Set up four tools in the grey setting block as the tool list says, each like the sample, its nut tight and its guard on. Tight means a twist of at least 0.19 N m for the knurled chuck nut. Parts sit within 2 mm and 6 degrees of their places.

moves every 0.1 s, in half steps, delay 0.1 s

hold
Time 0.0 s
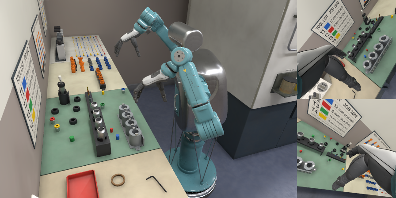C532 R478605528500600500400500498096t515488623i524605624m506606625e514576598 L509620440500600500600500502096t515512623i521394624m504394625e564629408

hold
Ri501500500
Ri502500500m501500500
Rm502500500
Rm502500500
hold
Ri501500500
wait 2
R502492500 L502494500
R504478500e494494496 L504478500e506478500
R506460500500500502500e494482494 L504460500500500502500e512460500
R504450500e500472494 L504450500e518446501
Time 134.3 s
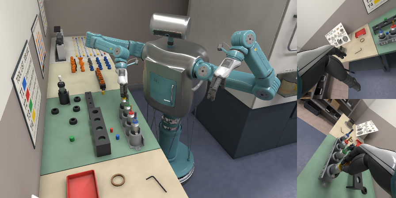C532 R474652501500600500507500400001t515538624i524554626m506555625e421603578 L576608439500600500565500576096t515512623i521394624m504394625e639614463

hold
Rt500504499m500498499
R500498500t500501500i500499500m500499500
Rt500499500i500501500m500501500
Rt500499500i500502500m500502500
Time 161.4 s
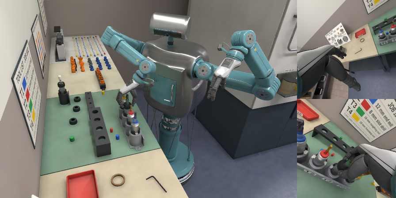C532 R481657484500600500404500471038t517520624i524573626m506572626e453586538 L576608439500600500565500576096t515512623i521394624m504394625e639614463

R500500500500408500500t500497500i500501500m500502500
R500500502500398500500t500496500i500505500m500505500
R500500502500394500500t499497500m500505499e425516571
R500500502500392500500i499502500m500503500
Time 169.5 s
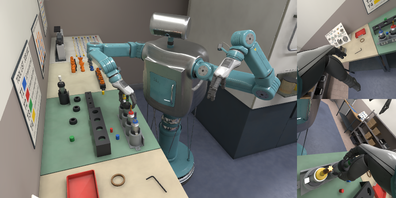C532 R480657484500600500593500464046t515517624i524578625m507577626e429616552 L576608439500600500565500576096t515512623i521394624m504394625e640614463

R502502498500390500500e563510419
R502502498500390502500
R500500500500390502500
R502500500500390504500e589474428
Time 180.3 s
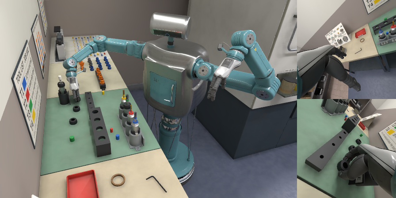C532 R395686542500600500530500405037t515521624i524572625m507572625e423621621 L576608439500600500565500576096t515512623i521394624m504394625e639614463

Ri499491498
Rt501518496i499489498m500491498
hold
Ri499489498
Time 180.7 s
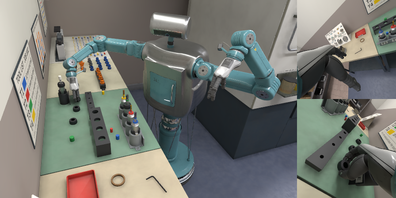C532 R395686542500600500530500405034t515522624i524571625m506571625e423621621 L576608439500600500565500576096t515512623i521394624m504394625e640614463

Rt502518496
R500498500t501512498i499493499m500494499
R502490498
R506478496500496500500m500494498
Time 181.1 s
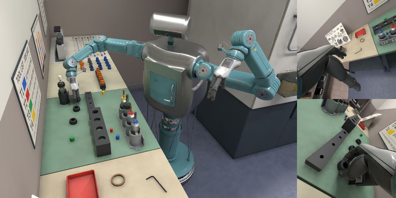C532 R395686542500600500530500405035t515521624i524571625m507571625e423621621 L576608439500600500565500576096t515512623i521394624m504394625e640614463

R522462489500488500500
R541448480500482500500
R557436470500474500500t502516497i499492498
R570432465500466500500t502518496i498491498m499493498
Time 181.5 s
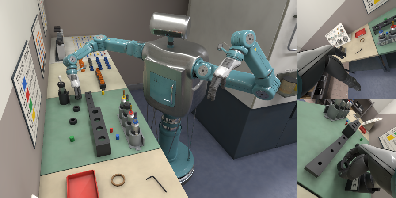C532 R402676538500600500542500409035t515521624i524571625m507571625e422619620 L576608439500600500565500576096t515512623i521394624m504394625e640614463

R576434461500462498500t502519495i498490497m499492497e489478470
R578438459500462498500e489472466
R580440457500462500500i499490498e488474455
R580440459500462500500
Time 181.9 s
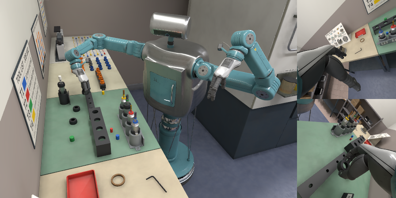C532 R419662529499600500565500424034t515522624i524571625m506570625e420614613 L576608439500600500565500576096t515512623i521394624m504394625e640614463

R580442459500462498500
R580446459500462498500
R580448459500462500500
R578448459500462500500e497470430
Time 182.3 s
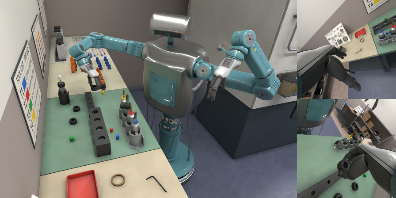C532 R435651521499600500584500445034t515522624i524571625m506571625e418610601 L576608439500600500565500576096t515512623i521394624m504394625e640614463

R578450459500462498500e501468426
R578454459500462498500e507466424
R580456459500462500500
R580458459500462500500
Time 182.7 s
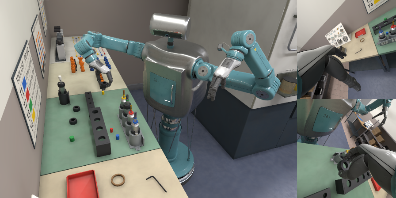C532 R452640512500600500596500470034t515522624i524571625m506571625e420602585 L576608439500600500565500576096t515512623i521394624m504394625e640614463

R580466459500464498500
R576468459500464498500
R568478465500468500500e527480425
R559490472500472500500e527484439
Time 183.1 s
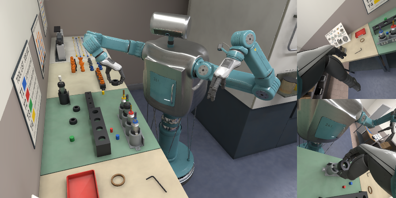C532 R468634504500600501600500496034t515522624i524571625m506571625e425599568 L576608439500600500565500576096t515512623i521394624m504394625e639614463

R541508480498480500500
R525522487498488500500
R510522494
R504514498
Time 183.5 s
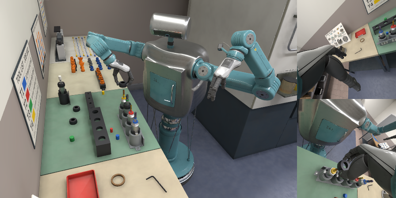C532 R474637501500600500600500506034t515522624i524571625m506571625e427599561 L576608439500600500565500576096t515512623i521394624m504394625e640614463

R500506500
hold
hold
hold
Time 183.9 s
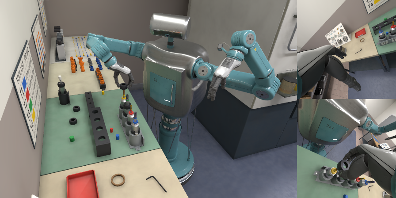C532 R474638501500600500600500506034t515522624i524571625m506571625e427600561 L576608439500600500565500576096t515512623i521394624m504394625e640614463

hold
R498510500
R498520500
R498528500
R500530500
R500540500e496516500
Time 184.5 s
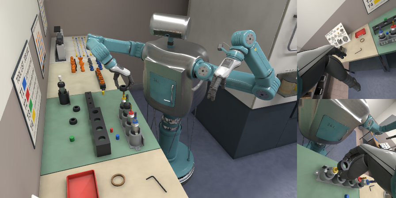C532 R474642501500600500600500506034t515522624i524571625m506571625e426603561 L576608439500600500565500576096t515512623i521394624m504394625e640614463

R500548500e496516500
R500550500e496520498
R500542500e496518500
R500528500
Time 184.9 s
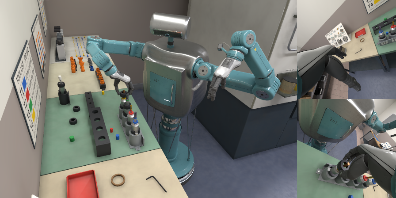C532 R474652501500600500600500506034t515522624i524571625m506571625e425607561 L576608439500600500565500576096t515512623i521394624m504394625e640614463

R500516500
R500510500
R500508500
Rt501518496i498489497m501491497
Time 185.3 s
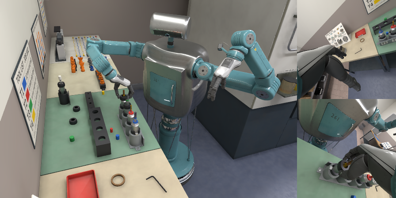C532 R474656501500600500600500506034t515522624i524571626m506571625e425608561 L576608439500600500565500576096t515512623i521394624m504394625e640614463

hold
hold
R498502500500520500500
R498502500500542500500
R498502502500570500500e482480559
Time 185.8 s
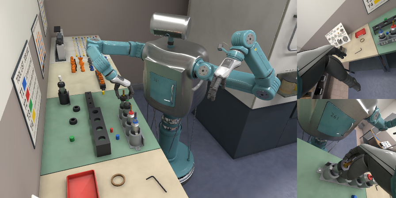C532 R474656501500600500600500497034t515522624i524571625m507571625e423608565 L576608439500600500565500576096t515512623i521394624m504394625e640614463

R498502500500590500500
R498502500500598500500
R498502502500598500500e504434560
R498502502498590498500
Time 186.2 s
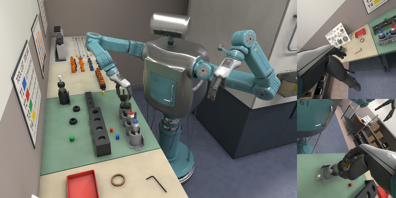C532 R474656501499600500579501438034t514522624i524571625m507571625e422598578 L576608439500600500565500576096t515512623i521394624m504394625e640614463

R498502502498580498500e527420525
R498502502500572498500
R500502502502572500500e524452495
R500502502502574500500e505496484
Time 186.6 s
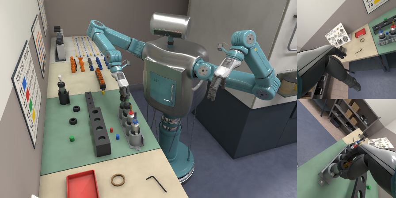C532 R474656501500600500527500404034t514522624i524571625m507571625e427585580 L577608439500600500565500576096t515512623i521394624m504394625e640614463

R500502502500576500500e499514470
R500502502500586502500t504518496
R500502502500600502500
R500502500500608500500e558462412
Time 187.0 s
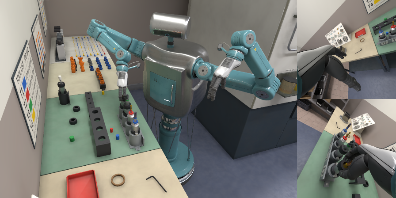C532 R474656501500600501475501403034t515522624i524571625m507571625e430584571 L576608439500600500565500576096t515512623i521394624m504394625e640614463

R500502500500610500500
R502502500500610502500
R502502500500610502500e574484415
R500502500502610502500
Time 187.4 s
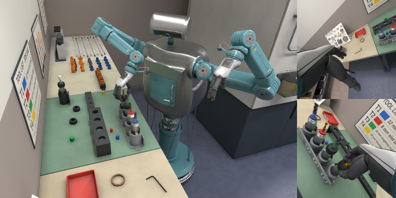C532 R474656501501600500414500449034t515522624i524571625m507571625e444578553 L576608439500600500565500576096t515512623i521394624m504394625e640614463

R500502500502608502500e567496437
R502502500502608500500e558502446
R502502500500608500500
R500502500500594500500
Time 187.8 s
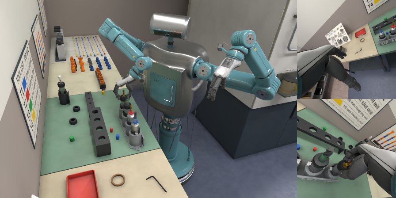C532 R474656501501600500403501525034t515522624i524571625m507571625e455579541 L576608439500600500565500576096t515512623i521394624m504394625e640614463

R500500498500572502500e525508477
R500500498500542500500
R500500498500516500500
hold
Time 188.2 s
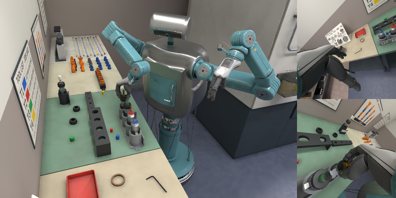C532 R474656501500600500424500564034t515522624i524571625m507571625e458580539 L576608439500600500565500576096t515512623i521394624m504394625e640614463

hold
R500500500500492500500t503516497i498491499m500493498
R500502500500482500500t501507499i499496499m500497499
R500502500500468500500t499500500i500500499m500501500e502490506
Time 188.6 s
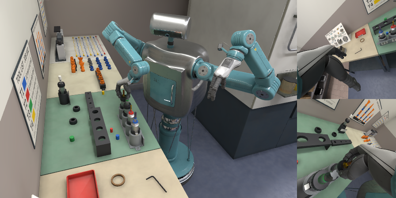C532 R474656501500600500420500560035t515521624i524571625m507571625e458580539 L576608439500600500565500576096t515512623i521394624m504394625e640614463

R500502500502454500500t499499500i500501500
R500502500500432500500t499498500i500502500m500502500
R500500500500412500500t499498500i500502500m500502500
R500500500500400500500t500497500i500503500m500504500e466482543
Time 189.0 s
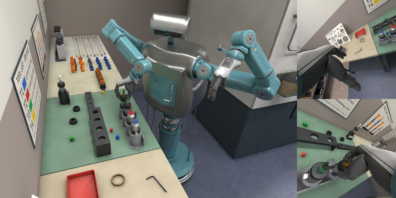C532 R474656501500600500403500526039t515519624i524573625m507573625e455577543 L576608439500600500565500576096t515512623i521394624m504394625e639614463

R500500502500396500500t500497500m500503500
R500500502500394500500i500502500
R500498500500394500500i500502500e433506571
R500500500500394500500m500501500
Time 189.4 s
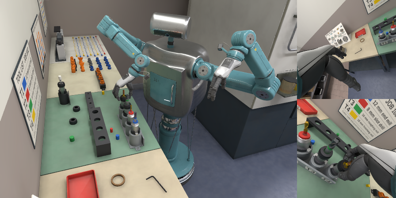C532 R474656501500600500412500452045t515516624i524576625m507576625e444576556 L576608439500600500565500576096t515512623i521394624m504394625e639614463

R500500502500394498500e426526589
R498500502500394498500
R498500502500396500500
R498502500500406500500e461532566
